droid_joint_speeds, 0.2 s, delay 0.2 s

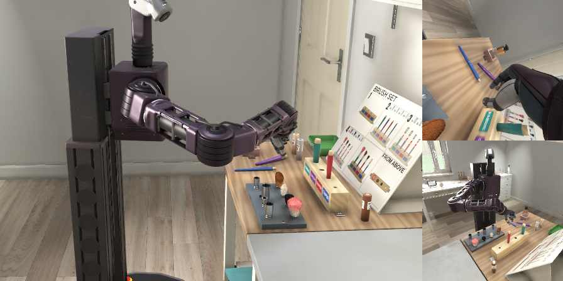R joints 77 48 -75 104 110 -58 -69, 478 -54 89, 30 22 -93, -34 93 11, 13, tips 13 21 104, 13 58 105, 5 37 62, -8 34 56, -18 33 50. Torso joints 559. Base. Camera 351 -1564 637, -5 95 -32, 100 6 1

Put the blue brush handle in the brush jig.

[0.10, -0.42, -0.19, -0.28, 0.05, -0.27, 0.63, 0.84, 0.000, 0.000, 0.000, 0.000, 0.000, 0.000, 0.000, 0.000, 0.000, 0.000, 0.000, 0.000, 0.000, 0.000, 0.000, 0.000, 0.000, 0.000, 0.00]
